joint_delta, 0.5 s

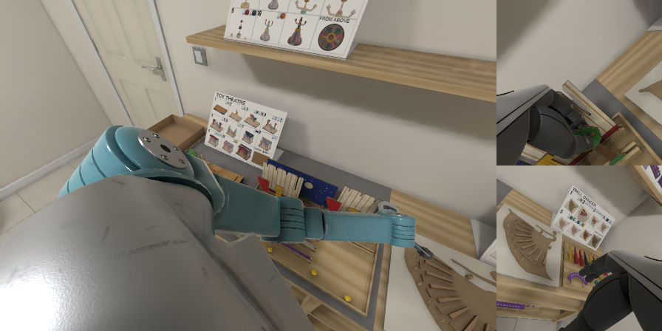R joints 10 26 14 133 31 -105 8, 395 -339 1074, 0 0 -100, 100 0 0, 96, tips 15 -12 123, 21 106 124, 4 106 125. L joints 41 -1 -39 53 -22 -65 71, 610 137 882, 15 8 -99, -87 -47 -17, 4, tips 15 -38 125, 21 -56 125, 5 -56 126. Torso joints 429. Base. Head 60 45. Camera 74 70 1487, 35 61 -71, 87 -50 0

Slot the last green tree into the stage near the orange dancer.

R499500501501500500500500 L514504525521551465444496t501485495i500510497m500506498
